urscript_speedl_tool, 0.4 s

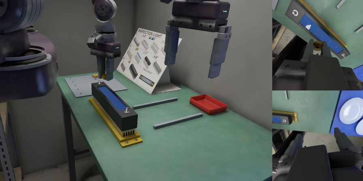R 119 113 419, 0 100 0, 71 0 -71, 94. L -97 246 707, -1 100 1, 86 1 -51, 25. Base. Camera 405, 2 39 92, 100 -5 0

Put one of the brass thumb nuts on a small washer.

speedl(in_tool([0.000, 0.001, 0.000, 0.00, 0.00, 0.00]), a=5) # right
rq_move(0) # right
speedl(in_tool([-0.109, 0.206, -0.001, 0.01, 0.00, -0.12]), a=5) # left
rq_move(255) # left
set_base([0.000, 0.000, 0.000])
